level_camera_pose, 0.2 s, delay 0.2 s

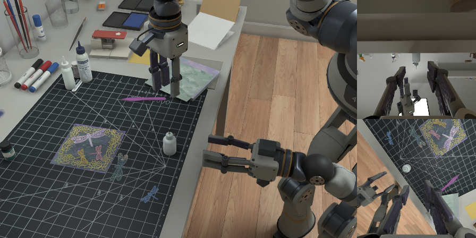R -25 485 650, 1 100 0, -68 0 73, 34. L 77 609 567, -96 0 26, -26 0 -96, 52. Camera 648, 0 67 74, 100 0 0
R494621412501600500432500573034 L519652392404500526474500404052

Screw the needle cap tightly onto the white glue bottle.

done
